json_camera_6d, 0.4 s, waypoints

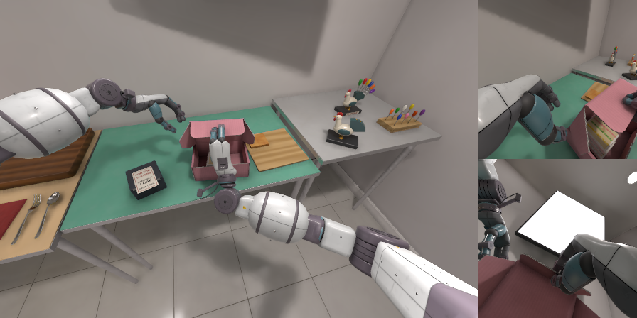R -79 -99 675, -10 -73 68, 0 -68 -73, 1, tips 22 46 153, 30 67 154, 6 67 154. L -256 -148 738, 51 63 58, -26 76 -60, 50, tips 22 -22 153, 30 -93 155, 6 -93 154. Base. Head -8 46. Camera 635, 0 -70 -72
{"right": {"position": [-0.079, -0.099, 0.675], "rotation": [-0.995, 0.075, -0.073, 0.002, -0.683, -0.730], "gripper": 0.001, "thumb": [0.022, 0.046, 0.153], "index": [0.030, 0.067, 0.154], "middle": [0.006, 0.067, 0.154]}, "left": {"position": [-0.256, -0.148, 0.738], "rotation": [0.819, -0.157, -0.551, -0.258, 0.758, -0.599], "gripper": 0.050, "thumb": [0.022, -0.022, 0.153], "index": [0.030, -0.093, 0.155], "middle": [0.006, -0.093, 0.154]}, "base": [0.000, 0.000, 0.000], "head": [-0.139, 0.799]}

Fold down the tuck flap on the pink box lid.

{"right": {"position": [-0.081, -0.090, 0.703], "rotation": [-0.995, 0.076, -0.071, 0.002, -0.670, -0.742], "gripper": 0.000, "thumb": [0.023, 0.049, 0.151], "index": [0.030, 0.064, 0.153], "middle": [0.006, 0.065, 0.152]}, "left": {"position": [-0.256, -0.148, 0.738], "rotation": [0.819, -0.158, -0.552, -0.258, 0.758, -0.600], "gripper": 0.050, "thumb": [0.022, -0.022, 0.153], "index": [0.030, -0.094, 0.155], "middle": [0.006, -0.093, 0.154]}, "base": [0.000, 0.000, 0.000], "head": [-0.138, 0.799]}
